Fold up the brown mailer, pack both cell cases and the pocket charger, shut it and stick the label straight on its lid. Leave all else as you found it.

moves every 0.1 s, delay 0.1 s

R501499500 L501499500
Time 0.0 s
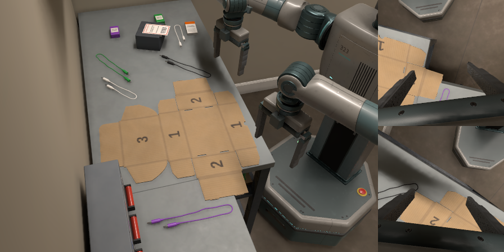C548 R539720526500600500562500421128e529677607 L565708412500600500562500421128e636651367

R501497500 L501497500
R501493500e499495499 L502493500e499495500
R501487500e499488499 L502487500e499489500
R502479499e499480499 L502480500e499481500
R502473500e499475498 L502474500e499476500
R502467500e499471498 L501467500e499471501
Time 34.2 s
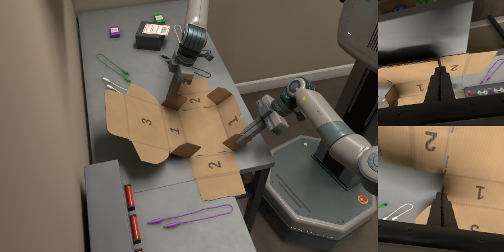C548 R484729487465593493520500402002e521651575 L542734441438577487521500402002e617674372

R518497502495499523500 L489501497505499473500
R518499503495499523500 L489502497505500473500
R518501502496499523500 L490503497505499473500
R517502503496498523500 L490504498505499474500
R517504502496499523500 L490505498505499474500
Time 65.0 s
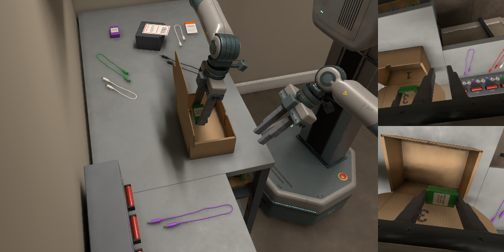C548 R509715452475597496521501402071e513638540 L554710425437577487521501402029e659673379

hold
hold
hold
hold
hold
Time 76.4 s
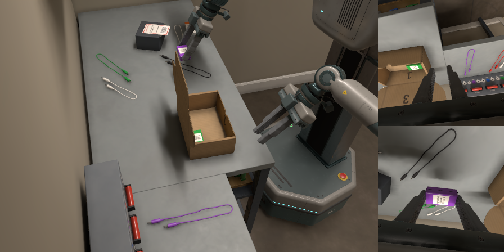C548 R496716535454588491519500402072e512637626 L554710426437577487521500402029e659673379

R525497419e478502406
R518497417e485501408
R512496416499499500500
R505496416
R500495416
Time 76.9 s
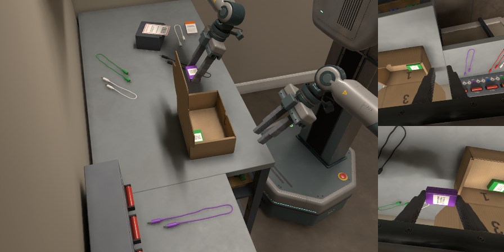C548 R504715502454588491520501402072e504637588 L554710426437577487521500402029e658673379

R496495416e508502423
R495496430499499500500e509500438
R496497456
hold
hold
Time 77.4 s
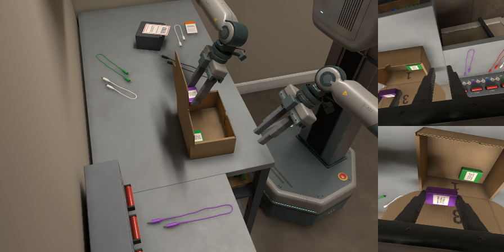C548 R503714473454588491521501402072e506638560 L554710425437577487521501402029e658673379

hold
hold
hold
hold
R500499502
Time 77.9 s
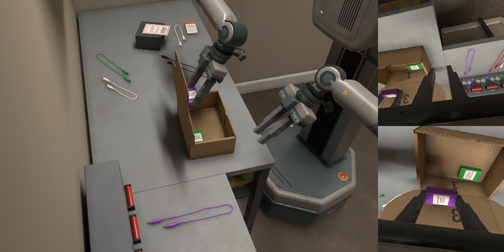C548 R503714473454588490521500402072e506638559 L554710426437577487521500402029e658673379

R500499503
hold
hold
hold
hold
R500522502
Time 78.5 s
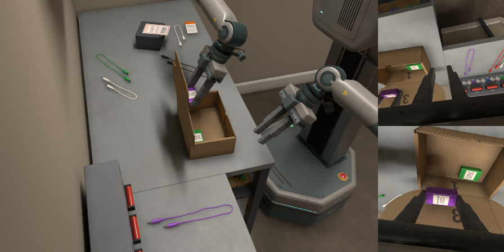C548 R503714473454588490521500402072e506638559 L554710426437577487521500402029e659673379

R500545502
R501565502e504540494
R500568501e506542493
R501560501e506536494
R501549501
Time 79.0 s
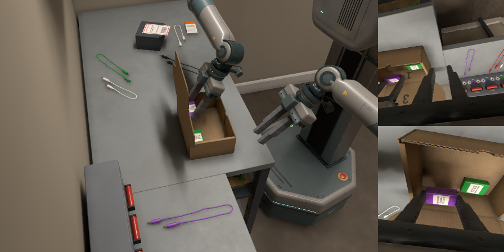C548 R502734474454588490521500402072e507648558 L554710426437577487521500402029e659673379

R501530502
hold
hold
hold
hold
